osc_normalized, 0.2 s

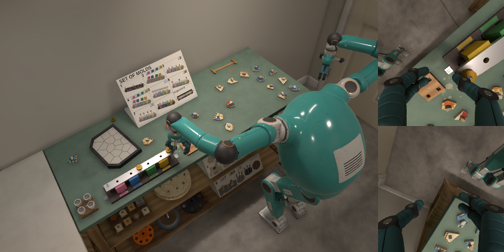R 287 -391 108, 0 0 -100, -51 86 0, 67, tips 0 -43 145, 12 42 147, -12 42 147. L 334 590 94, 1 0 -100, 67 74 1, 45, tips 0 30 146, 12 -31 147, -12 -31 146. Base. Camera -501 972 1354, 57 -31 -76, -55 -83 -7

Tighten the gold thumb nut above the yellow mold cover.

[0.000, 0.000, 0.000, 0.000, 0.000, 0.000, -0.08, 0.000, 0.000, 0.000, 0.000, 0.000, 0.000, 0.000, 0.000, 0.000, 0.002, 0.112, -0.004, -0.009, 0.007, 0.119, 0.27, 0.000, -0.008, -0.002, 0.000, 0.000, 0.000, 0.000, 0.000, 0.000, 0.000, 0.000, 0.000]
